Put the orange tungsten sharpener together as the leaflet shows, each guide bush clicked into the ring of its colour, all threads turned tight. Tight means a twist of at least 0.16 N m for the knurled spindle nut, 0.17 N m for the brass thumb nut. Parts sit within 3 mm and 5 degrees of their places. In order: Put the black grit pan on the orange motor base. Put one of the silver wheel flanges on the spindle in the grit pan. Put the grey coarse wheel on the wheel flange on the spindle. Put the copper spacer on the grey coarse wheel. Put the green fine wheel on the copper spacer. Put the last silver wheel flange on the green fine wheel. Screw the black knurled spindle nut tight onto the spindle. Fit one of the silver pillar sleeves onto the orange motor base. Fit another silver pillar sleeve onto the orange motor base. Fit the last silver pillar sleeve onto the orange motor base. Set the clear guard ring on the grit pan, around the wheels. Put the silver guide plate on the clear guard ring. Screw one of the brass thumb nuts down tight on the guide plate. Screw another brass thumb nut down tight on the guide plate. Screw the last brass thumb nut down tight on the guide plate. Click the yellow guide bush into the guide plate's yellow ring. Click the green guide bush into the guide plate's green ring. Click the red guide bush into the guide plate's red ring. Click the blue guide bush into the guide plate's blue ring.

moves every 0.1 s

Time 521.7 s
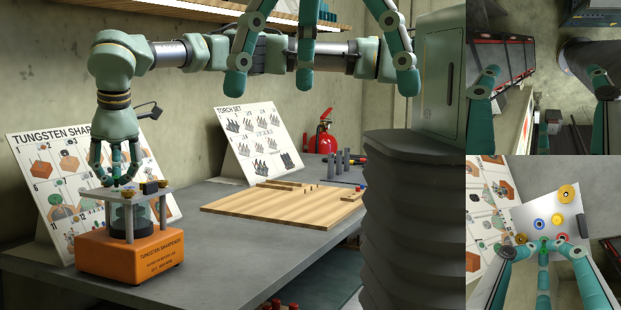C509 R443553504492595530518531406009t500488647i511506646m489507647e506493527 L519504372500600500501500600142t500582647i571459647m429459647e579445334

hold
hold
hold
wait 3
R502499502t499506497i494497497
R502499503t499506497
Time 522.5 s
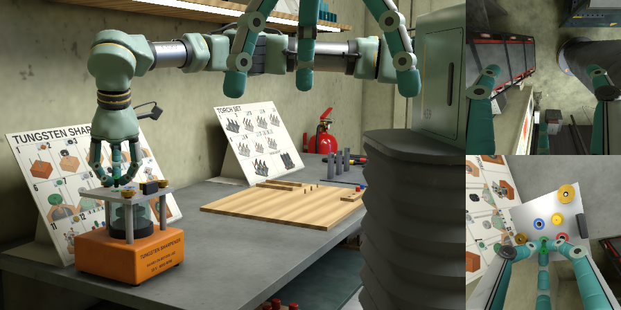C509 R443553504492595530518531406009t500488647i511506647m489507647e506493527 L519504372500600500501500600142t500582647i571459647m429459647e579445334

Rt499506497
Rt499506497m509494495
Rt499506497
Rt499506497i493497496
Rt499506497
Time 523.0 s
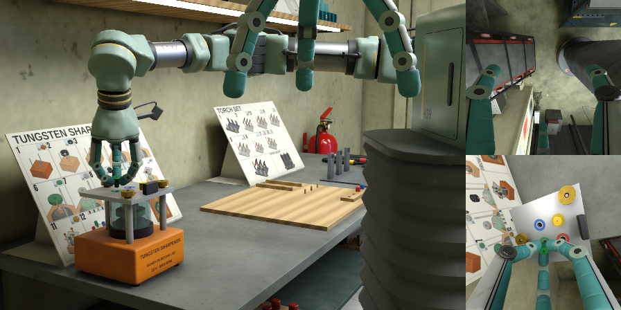C509 R444553504492595530518531406009t500488647i511506646m489507647e507493527 L519504372500600500501500600142t500582647i571459647m429459647e579445334

Rt499506497
hold
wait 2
R502501501
R502504501
R502506502
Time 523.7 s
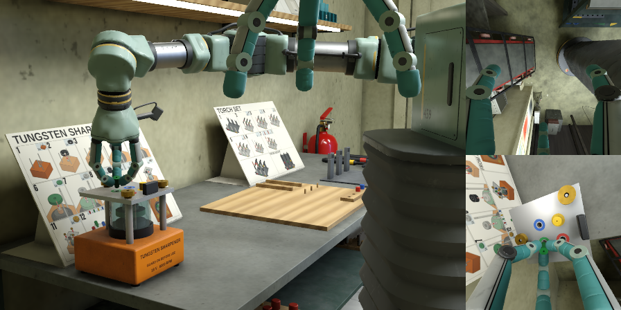C509 R444553504492595530518531407009t500488647i511506646m489507647e506493527 L519504372500600500501500600142t500582647i571459647m429459647e579445334

R502506502
R501504501
R502502500
R502501500
R502500500499501499500
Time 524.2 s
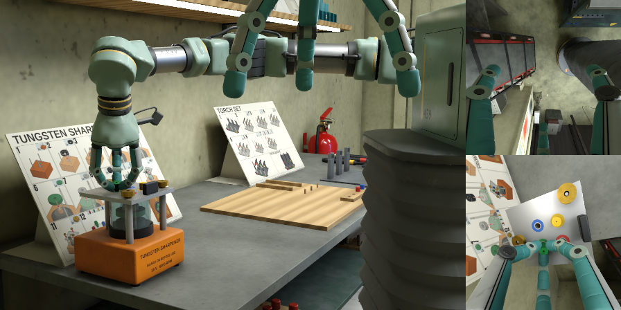C509 R444555504492595530518531407009t500488647i511506646m489507647e506495527 L519504372500600500501500600142t500582647i571459647m429459647e579445334

R502499502493501498500
R501499504487500497500
R501499507482500496500t499507497i494497497
R501499507481500496500t499507497
R501499507482500496500t499506497
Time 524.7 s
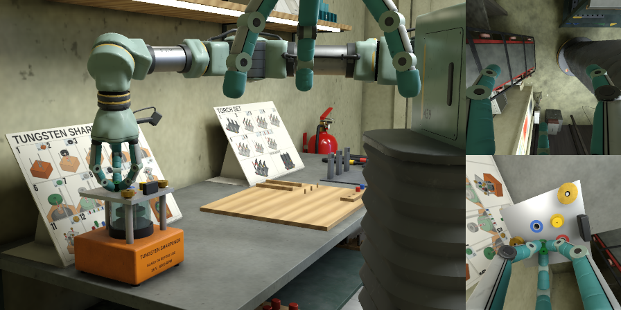C509 R443556505496599514518515403009t500488647i511506646m489507647e507496532 L519504372500600500501500600142t500582647i571459647m429459647e579445334

R501500506484500496500t499506497
hold
R501499502494500499500
hold
hold
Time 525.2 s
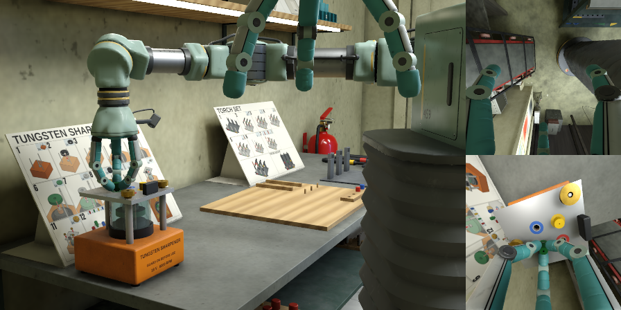C509 R443556506500600500518500402009t500488646i511506646m489507647e508498536 L519504372500600500501500600142t500582647i571459647m429459647e579446334

hold
Rt500503499i497499499m505497498
Rt500501500i499500500m501500500
R502499501t500498500i501501500m499501500
Rt500497500i502501500m498501500
Rt500496499i503502499m497502499
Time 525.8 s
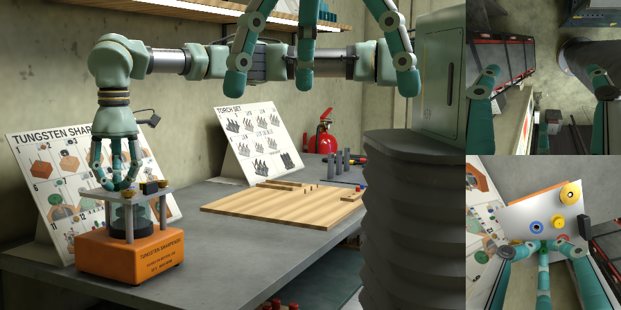C509 R443556506500600500518500402013t500486647i512507646m487508647e508498536 L519504371500600500501500600142t500582647i571459647m429459647e579446334

Ri503502500
Rt500498500i502501500m497501500
hold
R502496502t500499500m499500500
R502492501
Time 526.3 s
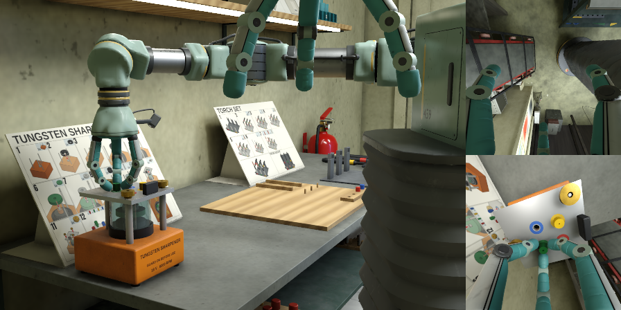C509 R443556506500600500518500402019t500482646i515508646m484509647e508498536 L519504372500600500501500600142t500582647i571459647m429459647e579445334

R502488501
R502486501
R502488501
hold
hold
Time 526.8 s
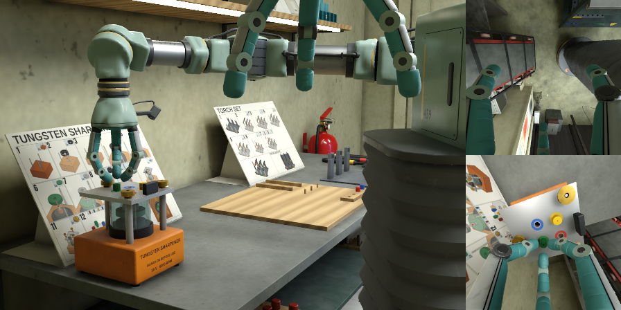C509 R443552506500600500518500402019t500482646i515508646m484509647e508495536 L519504371500600500501500600142t500582647i571459647m429459647e579445334

hold
Rt500504501i497498501m505497500
hold
Rt500505500i496498500
Rt500506500i495497500m505497500
Rt500506500i495497500m505497500
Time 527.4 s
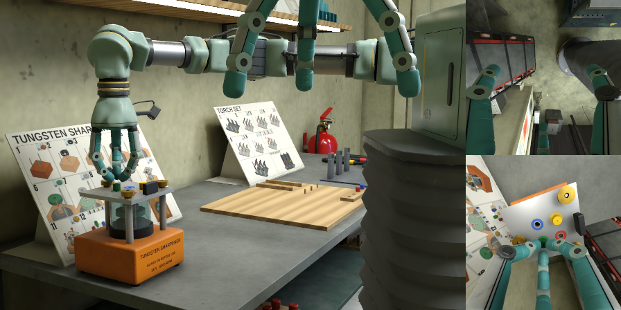C509 R443552506500600500518500402009t500488647i511506647m489506647e508495536 L519504372500600500501500600142t500582647i571459647m429459647e579445334

Rt500506500i495497500m505497500
Rt500506499i494497499m505497499
Rt500505497i493496496m506496496
R502501501t500509495i489493493m511493493
R502504501t500505498i494497497m506497497
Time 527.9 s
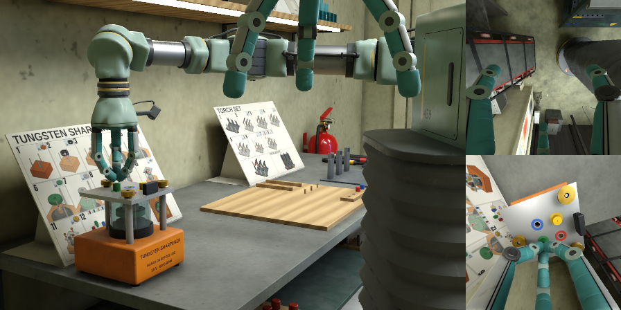C509 R443552506500600500518500402000t500493647i506504647m494503646e508495536 L519504372500600500501500600142t500582647i571459647m429459647e579445334

R502507501
R502508501
R502509501
R502511501i495497497
R501512502
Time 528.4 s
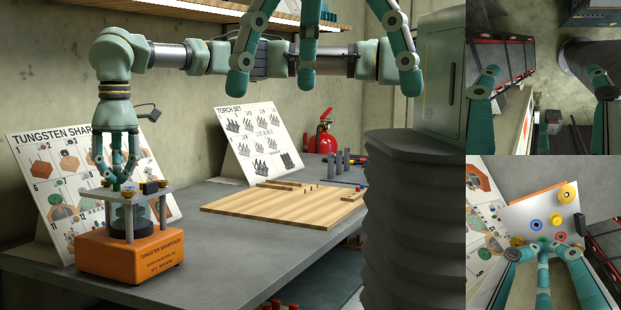C509 R443553505499600500518500402000t500493647i506503647m493503647e508496536 L519504371500600500501500600142t500582647i571459647m429459647e579445334

R501512502t500504497
R501510503t500517490i480489486m521489486
R502505502t500529479i467481469m533481469
R502500503t500535472i461478457m539478457
R502496502i462478458
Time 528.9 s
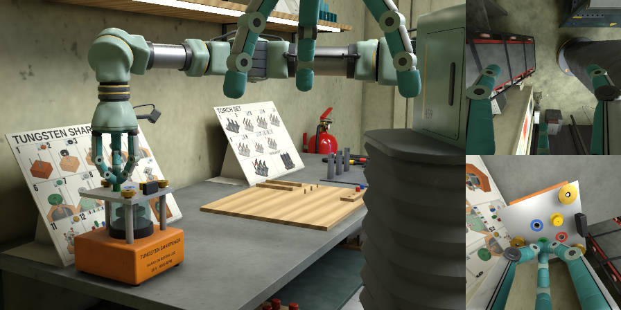C509 R443553506499600500518500402000t500494646i505502645m495502645e508497535 L519504372500600500501500600142t500582647i571459647m429459647e578445334

R502494501t500530476i465480464m535480464
R502493501t500515488i481489483m520489483
Rt500495498i502502498m498502498
Rt500488501i511507501m489507501
hold
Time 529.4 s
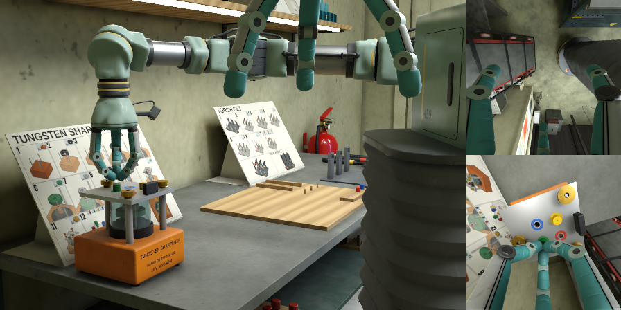C509 R443552506500600500518500402008t500487646i510506645m490506645e508495536 L519504371500600500501500600142t500582647i571459647m429459647e579446334

Rt500492502
hold
hold
R502501501
R503505501
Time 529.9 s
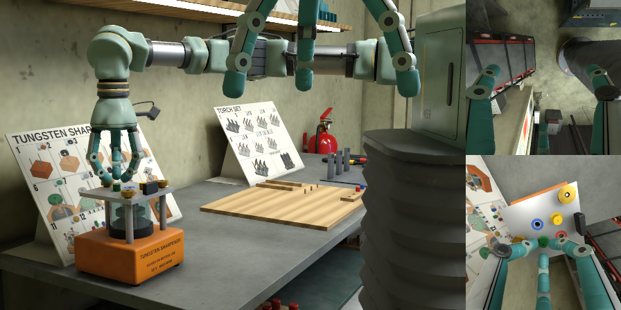C509 R443552506500600500518500402021t500481647i516509646m484509647e508495535 L519504372500600500501500600142t500582647i571459647m429459647e579445334

R503509501
R502511501
R501509501
hold
hold
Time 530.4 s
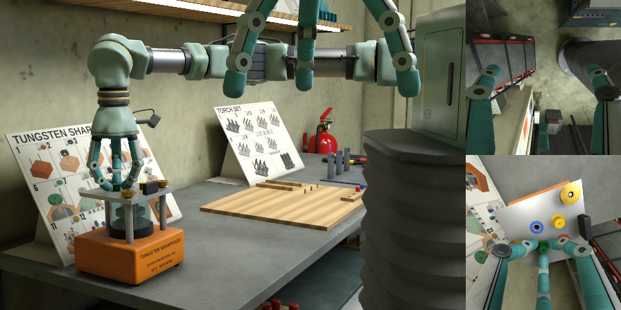C509 R443556506500600500518500402021t500481647i516509646m484509647e508498536 L519504372500600500501500600142t500582647i571459647m429459647e579445334

hold
hold
Rt500506500i496497500m504497500
hold
Rt500506500i496497500m504497500
Rt500506500i496498500m505497500
